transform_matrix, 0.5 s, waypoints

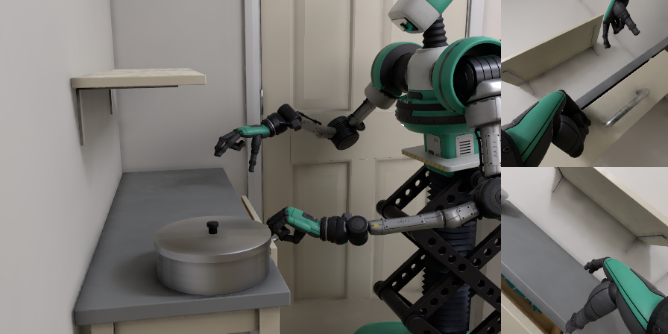R 604 -106 912, 48 12 -87, 85 21 49, 96, tips 15 -12 123, 24 106 124, 6 106 125, -10 40 66, -21 39 60. L 555 156 764, 73 -31 -60, -55 24 -80, 0, tips 21 -44 80, 17 -48 125, 6 -43 74, -10 -40 66, -22 -39 60. Base. Camera 801 1386 1211, -16 -97 -21, -99 16 -2
right matrix: -0.241 0.845 0.477 0.604 0.971 0.211 0.116 -0.106 -0.003 0.491 -0.871 0.912; gripper: 0.096; thumb: 0.015 -0.012 0.123; index: 0.024 0.106 0.124; middle: 0.006 0.106 0.125; ring: -0.010 0.040 0.066; little: -0.021 0.039 0.060
left matrix: -0.398 -0.550 0.734 0.555 -0.917 0.244 -0.314 0.156 -0.006 -0.798 -0.602 0.764; gripper: 0.000; thumb: 0.021 -0.044 0.080; index: 0.017 -0.048 0.125; middle: 0.006 -0.043 0.074; ring: -0.010 -0.040 0.066; little: -0.022 -0.039 0.060
base: 0.000 0.000 0.000

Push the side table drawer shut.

right matrix: -0.241 0.846 0.476 0.605 0.971 0.211 0.116 -0.106 -0.003 0.490 -0.872 0.911
left matrix: -0.397 -0.544 0.739 0.570 -0.918 0.243 -0.314 0.155 -0.009 -0.803 -0.595 0.768; thumb: 0.021 -0.045 0.080; index: 0.013 -0.071 0.128; little: -0.021 -0.038 0.060
